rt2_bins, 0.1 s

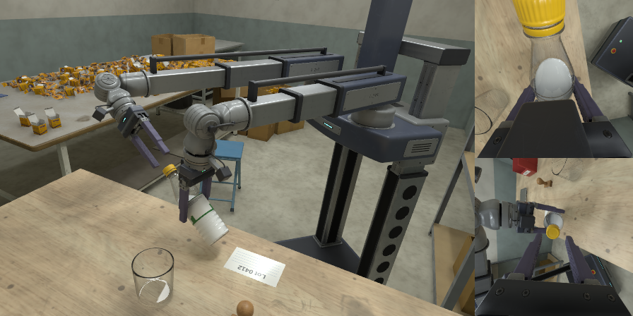R 746 255 187, -47 68 -56, 44 -37 -82, 45. L 677 357 84, 6 -7 -100, -83 -56 0, 60. Camera 801 1005 568, -30 -84 -45, -95 30 6

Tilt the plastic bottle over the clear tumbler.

0 128 128 128 127 129 127 112 128 128 128 128 128 128 88
